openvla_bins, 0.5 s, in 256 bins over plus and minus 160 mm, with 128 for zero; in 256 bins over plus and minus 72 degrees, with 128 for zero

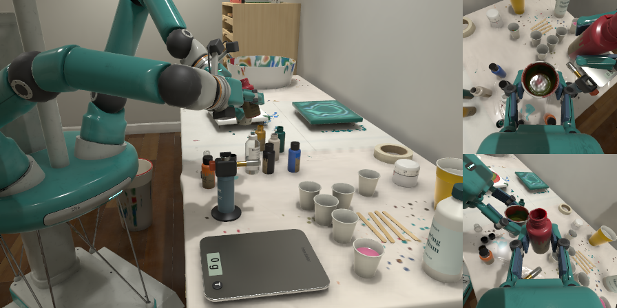R 40 -118 788, 54 -2 84, 84 -11 -54, 34. L 34 -108 873, 69 72 -10, -48 36 -80, 47. Camera 473, -1 -91 -41

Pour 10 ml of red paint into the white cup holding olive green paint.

141 190 82 143 142 156 85 219 131 176 129 100 115 119
